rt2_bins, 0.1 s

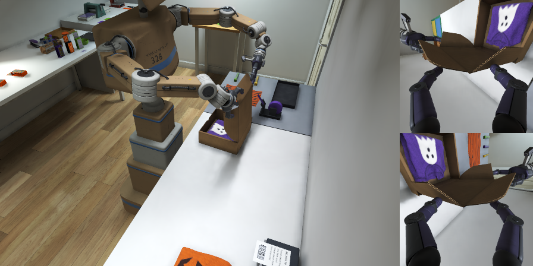R 519 -109 294, 13 79 -60, 15 58 80, 95, tips 0 -56 146, 0 55 147. L 534 101 295, 1 -81 -58, -8 58 -81, 94, tips 0 56 146, 0 -55 147. Base. Camera 734 -1075 947, -29 71 -64, 93 38 0

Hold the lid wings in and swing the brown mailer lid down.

0 128 128 128 128 128 128 62 128 128 128 128 128 128 128 128 128 128 128 128 63 128 128 128 128 128 128 128 128 128
